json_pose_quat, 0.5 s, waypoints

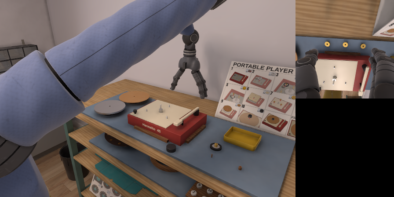R 904 -168 134, -1 1 -100, -1 -100 -1, 152, tips 0 -92 177, 15 90 178, -15 90 178. Base. Camera 29 -657 506, 69 61 -39, 65 -76 -3
{"arm": {"position": [0.904, -0.168, 0.134], "rotation": [0.003, -1.000, 0.005, 0.003], "gripper": 0.152, "thumb": [0.000, -0.092, 0.177], "index": [0.015, 0.090, 0.178], "middle": [-0.015, 0.090, 0.178]}, "base": [0.000, 0.000, 0.000]}

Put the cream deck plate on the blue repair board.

{"arm": {"position": [0.879, -0.156, 0.134], "rotation": [-0.002, -0.986, 0.169, 0.000], "gripper": 0.130, "thumb": [0.000, -0.076, 0.176], "index": [0.015, 0.073, 0.178], "middle": [-0.015, 0.073, 0.178]}}
